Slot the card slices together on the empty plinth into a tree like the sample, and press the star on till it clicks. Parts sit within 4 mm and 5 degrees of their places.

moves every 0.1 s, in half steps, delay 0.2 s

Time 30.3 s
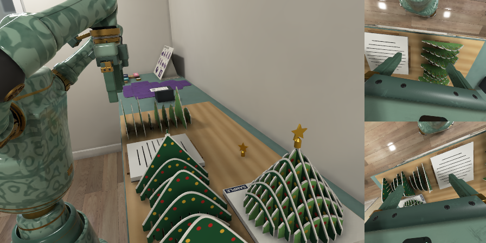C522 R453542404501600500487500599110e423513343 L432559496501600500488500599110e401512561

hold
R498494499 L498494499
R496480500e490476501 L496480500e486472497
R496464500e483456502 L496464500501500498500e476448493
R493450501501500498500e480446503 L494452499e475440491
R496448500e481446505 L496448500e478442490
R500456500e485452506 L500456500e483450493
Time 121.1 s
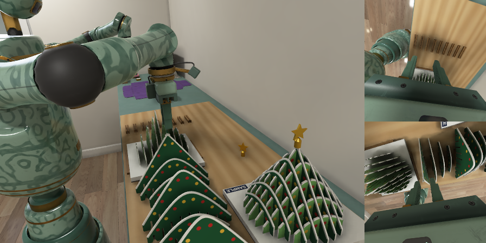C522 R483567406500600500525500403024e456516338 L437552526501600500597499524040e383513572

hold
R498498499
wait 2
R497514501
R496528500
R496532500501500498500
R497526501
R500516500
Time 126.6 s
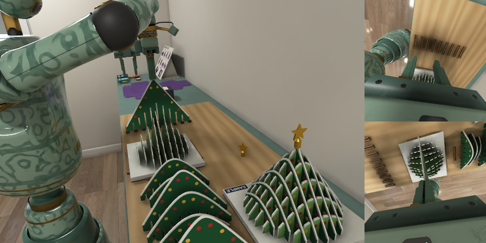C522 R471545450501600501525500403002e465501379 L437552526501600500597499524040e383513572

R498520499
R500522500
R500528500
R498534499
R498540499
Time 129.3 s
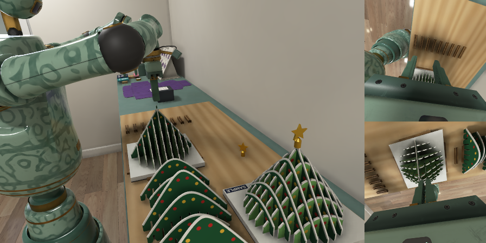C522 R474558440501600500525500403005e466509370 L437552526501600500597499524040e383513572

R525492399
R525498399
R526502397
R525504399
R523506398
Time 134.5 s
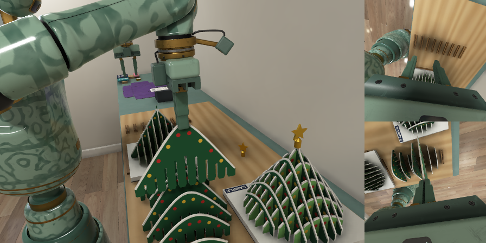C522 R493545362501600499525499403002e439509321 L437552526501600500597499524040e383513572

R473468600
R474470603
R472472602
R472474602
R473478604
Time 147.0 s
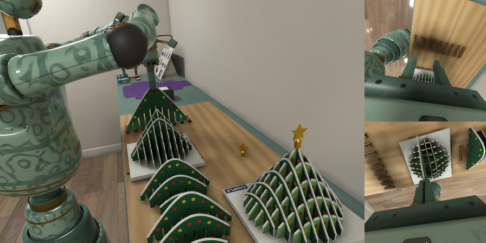C522 R469555456501600500525500403002e468512384 L437552526501600500597499524040e383514572

R500522500e503524502
R500522500e502516501
R498526499
R498532499
R498538499
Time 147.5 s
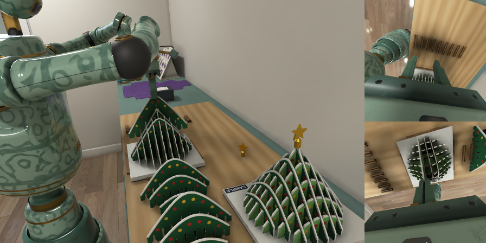C522 R469562456501600500525500403002e468517384 L437551526501600500597499524040e383514572

R500538500
R500526500
R498516499
hold
hold
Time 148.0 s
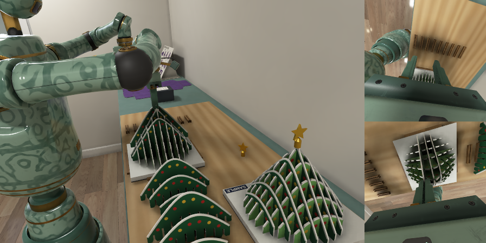C522 R469571456501600500525500403002e469523383 L437552526501600500597499524040e383514572

hold
R500500500500500500510
R500500500500500500505
R498492499
R499478497
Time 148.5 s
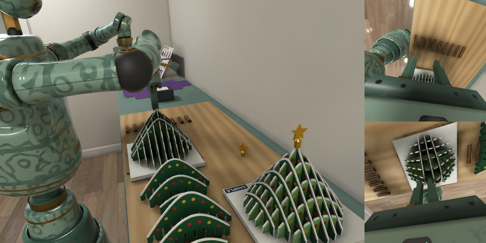C522 R469571456501600500525500403005e469523383 L437552526501600500597499524040e383514572

R499468493
R502464488
R508468470
R512474447
R517482425
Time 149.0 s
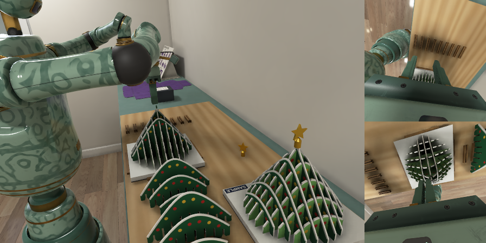C522 R470563452501600500525500403005e468518380 L437552526501600500597499524040e383514572

R523490410
R524500401
R523506398
R526508397
R526512397
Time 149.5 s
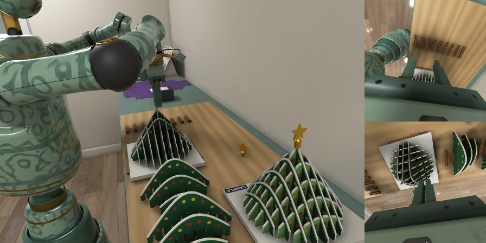C522 R476562428501600500525500403005e465517357 L437552526501600500597499524040e383514572

R525514399
R525516399
R525518399500500500519
R525520399
R525520399
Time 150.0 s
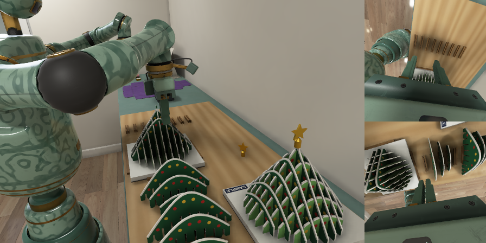C522 R484566397501600500525500403021e453519334 L437552526501600500597499524040e383514572

R524522401
R525526404
R524530405
R521534413
R519538426
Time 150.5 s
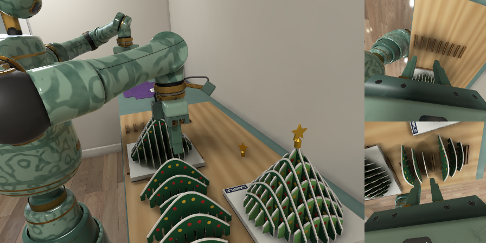C522 R491574371501600500525500403024e440522320 L437552526501600500597499524040e383514572

R513540445
R509540464
R505534480
R501524494
R500514500
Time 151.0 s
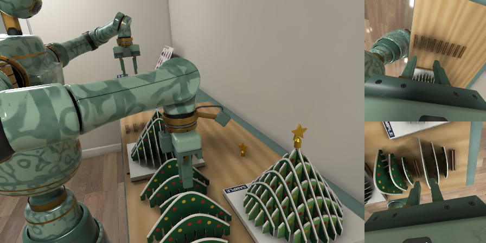C522 R494584359501600500525500403024e435525316 L437551526501600500597499524040e383514572

hold
hold
hold
R498508499
R500518500
R500520500
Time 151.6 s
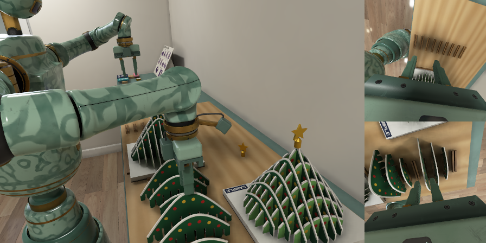C522 R494586359501600500525499403024e435526316 L437551526501600500597499524040e383514572

R500516500
R498510499
R500506500
R500502500
hold
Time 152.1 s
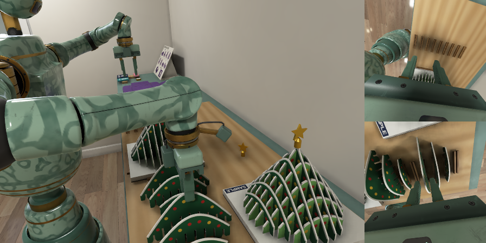C522 R494590359501600500525499403024e436527316 L437551526501600500597499524040e383514572

R498498499500500500476
hold
hold
hold
R500496500
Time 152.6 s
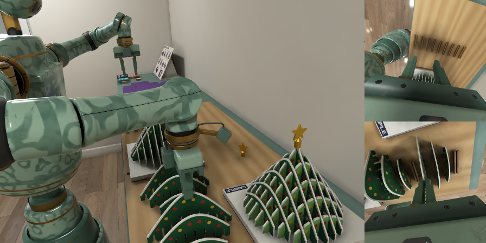C522 R494590359501600500525500403002e436527316 L437551526501600500597499524040e383514572

R499484502
R498468503
R496452511
R493440524
R488434546
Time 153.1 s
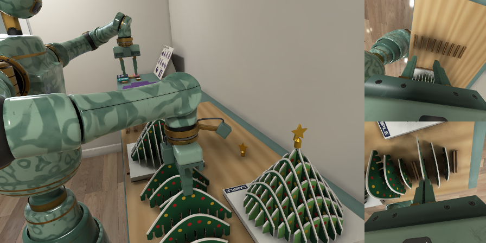C522 R494586360501600500525499403002e436525316 L437551526501600500597499524040e383514572

R483432566
R478436579
R476442587
R475448594
R475452594
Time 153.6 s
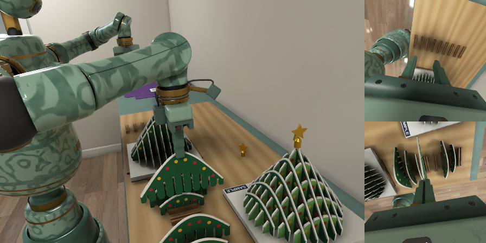C522 R489567379501600499525499403002e443520323 L437552526501600500597499524040e383514572

R475454596
R475458596
R474458595
R474460595
R474462598
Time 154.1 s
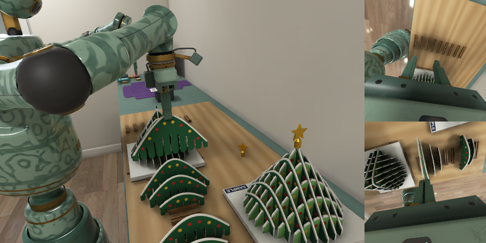C522 R482554405501600499525499403002e456514339 L437552526501600500597499524040e383514572

R474466598
R475476594
R478486584
R481498570
R485508556
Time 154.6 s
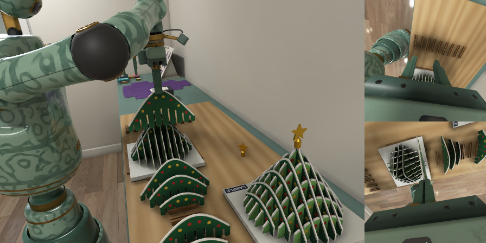C522 R476547431501600500525499403002e465509361 L437552526501600500597499524040e383514572

R489522535
R495530518
R499526506
R499518502
R498510499
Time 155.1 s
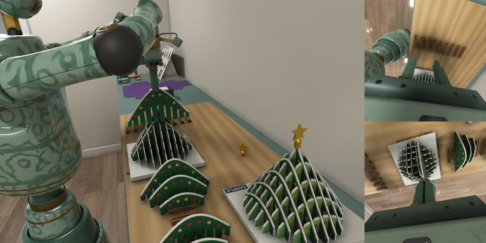C522 R473552440501600500525500403002e467512369 L437552526501600500597499524040e383514572

R498502499
hold
hold
R498506499
R498516499
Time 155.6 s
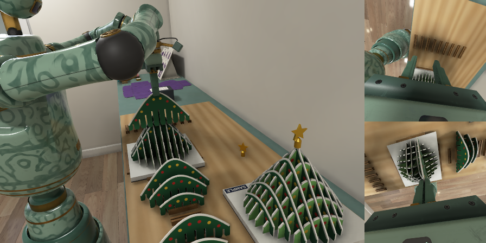C522 R473554440501600500525500403002e467513369 L437552526501600500597499524040e383514572

R500526500
R500534500
R500538500
R499542497
R498540499
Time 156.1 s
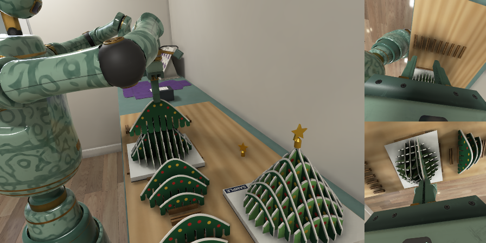C522 R473563440501600500525500403002e467518368 L437552526501600500597499524040e383514572

R500534500
R500528500
R498522499
R498520499
R500520500
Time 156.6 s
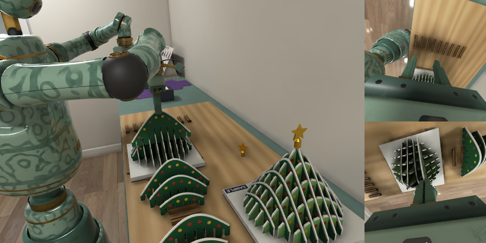C522 R473571440500600500525500403002e468524368 L437552526501600500597499524040e383514572

R500524500
R498528499
R498524499
R498516499
hold
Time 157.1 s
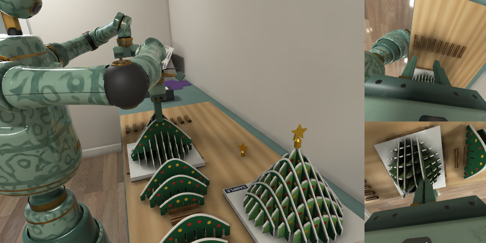C522 R473578440500600500525500403002e468528367 L437552526501600500597499524040e383514572

R500500500
hold
hold
R498498499500500500510
R498498499500500500505
R500496500
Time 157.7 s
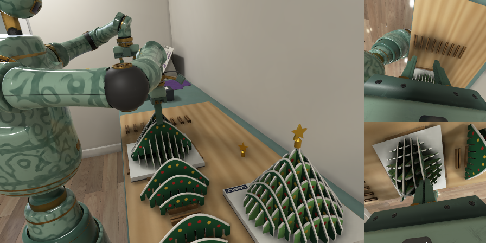C522 R473578440500600500525500403007e468528367 L437552526501600500597499524040e383514572

R500486500
R499474497
R501468489
R505468480
R510476458
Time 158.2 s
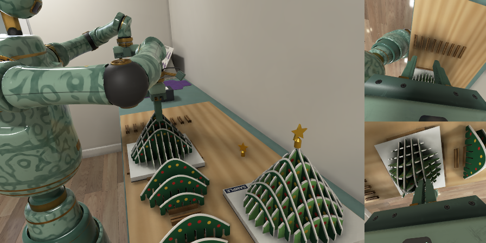C522 R474573438501600500525500403005e467525366 L437552526501600500597499524040e383514572

R516488435
R521500413
R524510401500500500519
R524518396
R524526401
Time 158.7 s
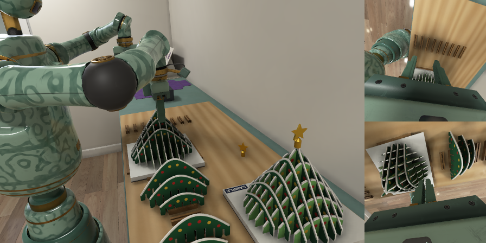C522 R479571420501600501525500403019e462523349 L437552526501600500597499524040e383514572

R522532412
R519534426
R513536448
R506536469
R502530485
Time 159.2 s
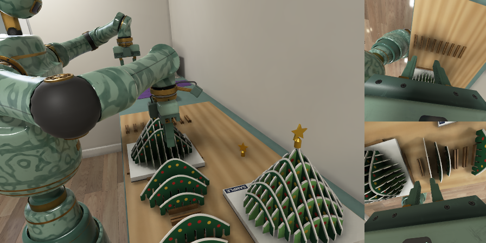C522 R484580398501600501525500403024e452527333 L437551526501600500597499524040e383514572

R500520496
R500510500
hold
hold
hold
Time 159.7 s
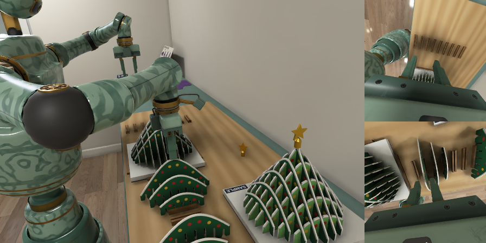C522 R485585396501600500525500403024e451529331 L437551526501600500597499524040e383514572

R498508499
R498518499
R500520500
R500516500
R500510500
R498506499
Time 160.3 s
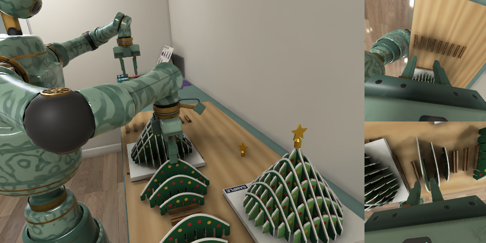C522 R485590396501600500525500403024e451531331 L437552526501600500597499524040e383514572

hold
hold
R500498500499500502476
hold
hold
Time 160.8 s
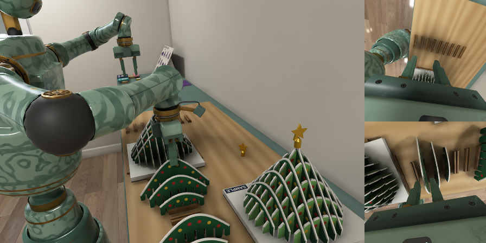C522 R485590396500600500525500403002e451531332 L437551526501600500597499524040e383514572

hold
R498498499
R497486501
R499468502
R498448503
R496430507
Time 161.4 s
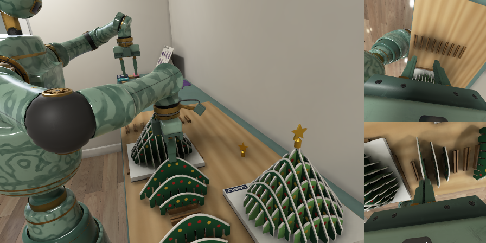C522 R485585397500600500525500403002e452529332 L437552526501600500597499524040e383514572

R495414518500500500500
R493404528
R489406540
R487412552
R482418564
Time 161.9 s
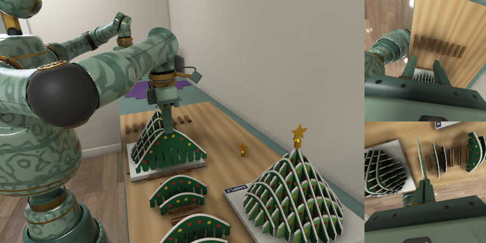C522 R483564402501600500525500403002e455519336 L437551526501600500597499524040e383514572

R480426572
R479434578
R478442584
R479450587
R477454590
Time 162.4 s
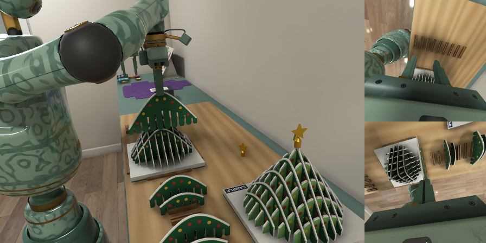C522 R478545423500600499525499403002e462507354 L437552526501600500597499524040e383514572

R475462594
R475470594
R477486586
R480500576
R485516563e504518558
